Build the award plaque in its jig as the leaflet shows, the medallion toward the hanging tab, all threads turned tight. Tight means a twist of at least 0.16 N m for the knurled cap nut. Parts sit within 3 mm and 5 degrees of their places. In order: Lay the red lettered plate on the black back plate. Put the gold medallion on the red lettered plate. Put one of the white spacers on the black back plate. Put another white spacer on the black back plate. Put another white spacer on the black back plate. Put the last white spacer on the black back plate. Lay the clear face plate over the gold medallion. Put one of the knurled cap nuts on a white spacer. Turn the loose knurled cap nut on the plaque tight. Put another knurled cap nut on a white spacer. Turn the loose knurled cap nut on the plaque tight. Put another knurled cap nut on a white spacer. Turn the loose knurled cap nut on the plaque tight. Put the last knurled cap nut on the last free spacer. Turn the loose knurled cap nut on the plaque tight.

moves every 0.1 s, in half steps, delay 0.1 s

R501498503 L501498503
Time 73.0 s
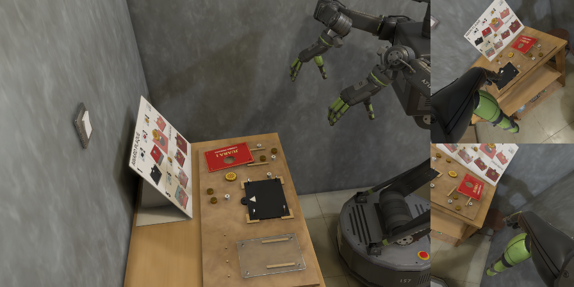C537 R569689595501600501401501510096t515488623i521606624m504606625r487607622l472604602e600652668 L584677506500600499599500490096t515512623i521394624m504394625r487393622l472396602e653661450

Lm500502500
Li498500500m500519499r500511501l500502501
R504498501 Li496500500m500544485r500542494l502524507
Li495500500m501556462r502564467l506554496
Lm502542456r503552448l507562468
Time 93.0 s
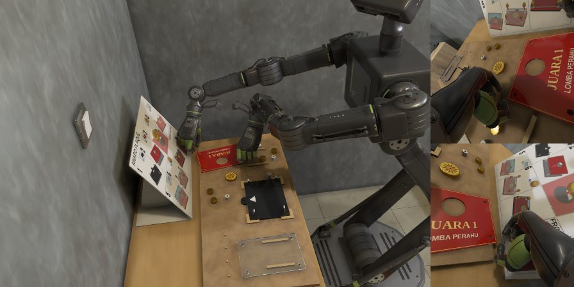C537 R453743568499600498461498408010t517529606i518565607m506543574r490540566l478539559e532677594 L503742545499600498555502584009t518471606i518436608m506457574r490460566l479461560e541679496

hold
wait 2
R508500501 L503502499
R509502499 L503506499500498500500
hold
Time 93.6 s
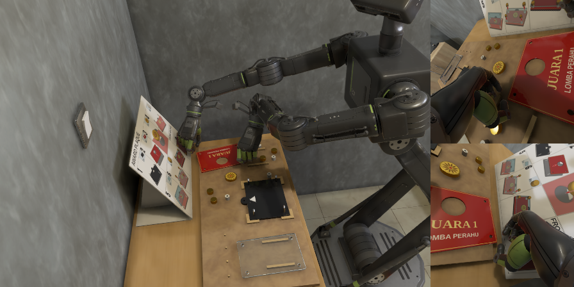C537 R453743568499600498461498408010t517529606i518565607m506543574r490540566l478539559e533678595 L503743545499600498554502584009t518471606i518436608m506457574r490460566l479461560e541680496

R507498498
hold
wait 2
L501498498
R507498498 L501500498
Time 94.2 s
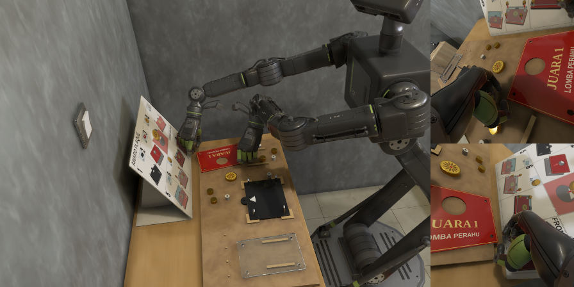C537 R453744568499600498461498408010t517529606i518565607m506543574r490540566l478539559e533678594 L503743545499600498554502584009t518471606i518436608m506457574r490460566l479461560e541680496

R507500498 L503502499
R509500497 L503502499
R509500499 L503502499
R508500501
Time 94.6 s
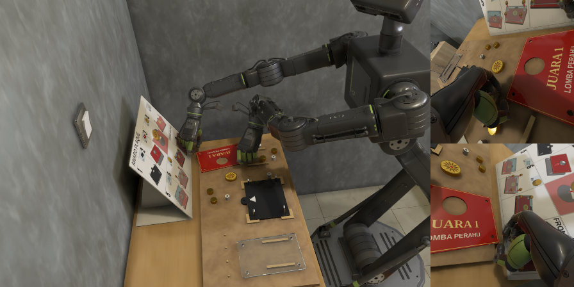C537 R453744568499600498461498408010t517529606i518565607m506543574r490540566l478539559e533678595 L503744545499600498554502584009t518471606i518436608m506457574r490460566l479461560e541680496

L503500499
hold
hold
hold
R501496498504500506500 L503498499502504501500
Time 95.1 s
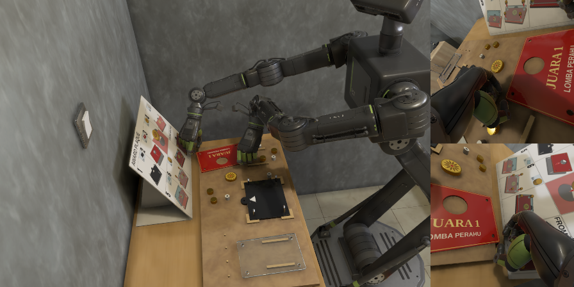C537 R454745568499600498461498408010t517529606i518565607m506543574r490540566l478539559e533679595 L503744545499600498554502584009t518471606i518436608m506457574r490460566l479461560e541680496

R503496499505500510500 L503500499502508501500
R509498499505500510500 L503500499500510500500e501508492
R509500499506500513500 L503502499500512500500e501512492
R506498496507500517500 L503504499500514500500
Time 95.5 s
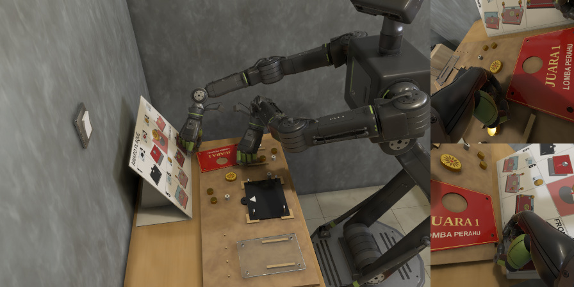C537 R453745568493600502461499408010t517529606i518565607m506543574r490540566l478539559e535681607 L503745545499600499559501581009t518471606i518436608m506457574r490460566l479461560e541682494

R506500496506500515500 L501504498502512501500e501510490
R505502497 L501504498
R503502499
hold
